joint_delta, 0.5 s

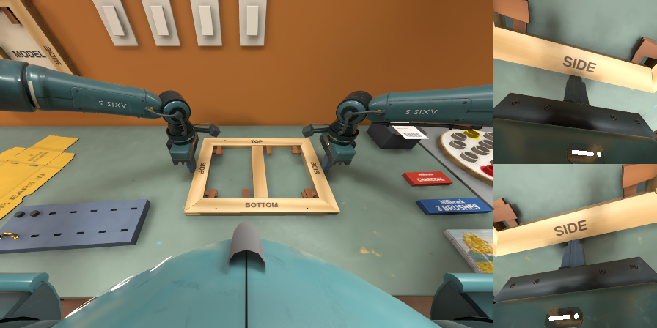R joints 110 48 -124 103 -81 70 -40, 459 -252 819, 0 -2 -100, 100 0 0, 0. L joints 111 35 -125 102 -77 67 -30, 459 172 819, -1 3 -100, -100 -2 1, 0. Torso joints 288. Base. Head 0 47. Camera 109 0 1215, 68 0 -73, 0 -100 0

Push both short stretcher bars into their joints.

R497497505502508491500500 L498498506501504491499500
